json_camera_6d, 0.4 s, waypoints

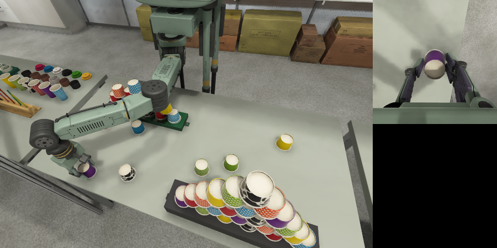R -409 182 725, 6 62 78, -33 75 -57, 51. Base. Camera 1517, -7 -62 -78
{"arm": {"position": [-0.409, 0.182, 0.725], "rotation": [0.941, 0.226, -0.253, -0.333, 0.752, -0.569], "gripper": 0.051}, "base": [0.000, 0.000, 0.000]}

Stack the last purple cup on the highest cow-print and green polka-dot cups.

{"arm": {"position": [-0.328, 0.055, 0.711], "rotation": [0.941, 0.226, -0.252, -0.333, 0.751, -0.570], "gripper": 0.050}, "base": [0.000, 0.000, 0.000]}
